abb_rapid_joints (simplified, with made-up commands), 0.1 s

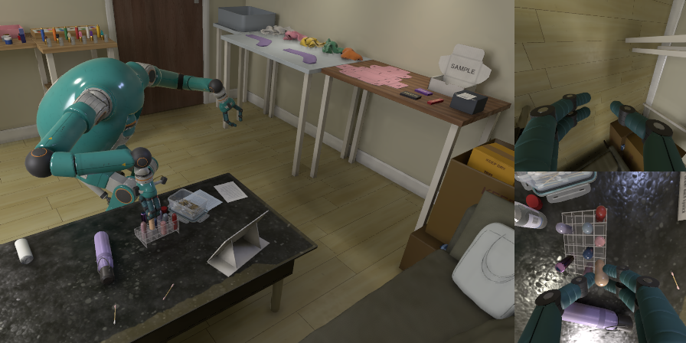R joints 6 81 29 124 77 -86 67, 399 -438 547, 6 0 -100, 80 -60 5, 8, tips 0 -14 145, 12 12 147, -12 10 146. L joints 42 73 3 120 -134 87 74, 560 414 575, 47 19 -86, 67 56 48, 27, tips 0 23 145, 12 -21 146, -12 -21 146. Torso joints 159. Base. Camera 895 -1522 1438, -9 85 -51, 99 14 6
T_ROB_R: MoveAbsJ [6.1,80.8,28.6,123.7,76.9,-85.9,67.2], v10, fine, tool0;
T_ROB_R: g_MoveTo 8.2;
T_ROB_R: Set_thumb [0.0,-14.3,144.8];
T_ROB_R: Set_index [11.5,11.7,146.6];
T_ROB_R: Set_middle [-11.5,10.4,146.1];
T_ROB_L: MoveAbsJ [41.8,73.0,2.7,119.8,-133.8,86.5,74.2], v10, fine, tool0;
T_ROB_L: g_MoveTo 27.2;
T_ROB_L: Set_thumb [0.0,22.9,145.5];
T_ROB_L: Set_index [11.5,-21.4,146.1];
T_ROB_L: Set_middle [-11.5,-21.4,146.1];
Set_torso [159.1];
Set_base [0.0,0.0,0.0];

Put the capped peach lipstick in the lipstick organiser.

T_ROB_R: MoveAbsJ [6.4,80.5,26.8,123.4,75.7,-84.8,67.1], v80, fine, tool0;
T_ROB_R: g_MoveTo 0.0;
T_ROB_R: Set_thumb [0.0,-4.1,140.7];
T_ROB_R: Set_index [11.5,2.5,142.8];
T_ROB_R: Set_middle [-11.5,4.1,143.7];
T_ROB_L: g_MoveTo 27.9;
T_ROB_L: Set_thumb [0.0,23.6,144.9];
T_ROB_L: Set_index [11.5,-21.7,146.2];
T_ROB_L: Set_middle [-11.5,-21.7,146.2];
Set_base [0.1,0.0,0.0];
